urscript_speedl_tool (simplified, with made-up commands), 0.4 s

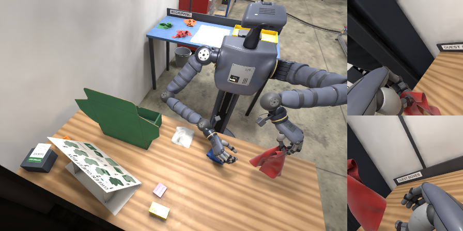R 331 797 414, 87 34 -34, -30 -18 -94, 35, tips 15 22 124, 21 72 126, 4 72 126, -13 73 122, -28 74 109. L 473 622 346, 17 97 -19, -65 26 72, 0, tips 16 -41 123, 21 -55 125, 4 -55 125, -13 -52 122, -28 -53 110. Base. Camera 962, 2 76 65, 100 -2 0

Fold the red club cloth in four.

right: speedl(in_tool([0.000, 0.000, 0.000, 0.00, 0.00, 0.00]), a=5)
right: rq_move(162)
right: set_thumb([0.000, 0.000, 0.000])
right: set_index([0.000, 0.000, 0.000])
right: set_middle([0.000, 0.000, 0.000])
right: set_ring([0.000, 0.000, 0.000])
right: set_little([0.000, 0.000, 0.000])
left: speedl(in_tool([0.000, 0.000, 0.000, 0.00, 0.00, 0.00]), a=5)
left: rq_move(255)
left: set_thumb([0.000, 0.000, 0.000])
left: set_index([0.000, 0.000, 0.000])
left: set_middle([0.000, 0.000, 0.000])
left: set_ring([0.000, 0.000, 0.000])
left: set_little([0.000, 0.000, 0.000])
set_base([0.000, 0.000, 0.000])
